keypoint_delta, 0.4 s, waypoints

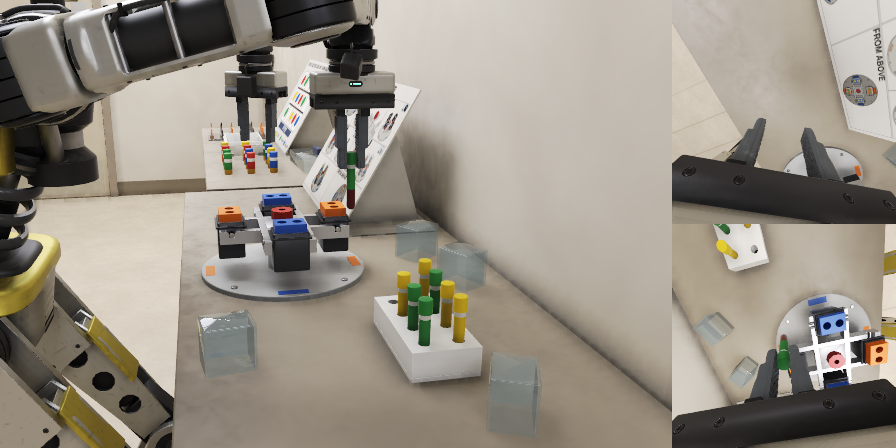R 21 177 937, 0 100 -1, -98 0 -20, 15. L -151 196 1289, 0 100 0, 91 0 -40, 46. Base. Camera 367, 0 28 96, 100 0 0

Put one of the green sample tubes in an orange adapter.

R477505567486500498514500503 L500500500 B500500500
